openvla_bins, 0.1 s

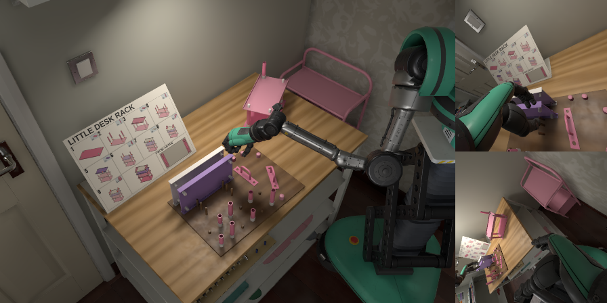R 783 -253 1437, -86 46 -23, -25 2 97, 96, tips 15 -12 123, 21 106 124, 4 106 125, -13 107 122, -28 104 102. L 37 -1 1322, -7 65 75, 92 33 -20, 28, tips 15 -25 125, 24 -68 125, 6 -69 125, -10 -40 66, -22 -39 60. Base. Camera 1152, -1 -68 -74

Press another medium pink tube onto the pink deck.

128 128 128 128 128 128 255 128 128 128 128 128 128 128 128 128 128 128 128 128 128 128 124 144 118 127 123 123 75 128 128 128 128 128 128 128 128 128 128 128 128 128 128 128 128 128 128
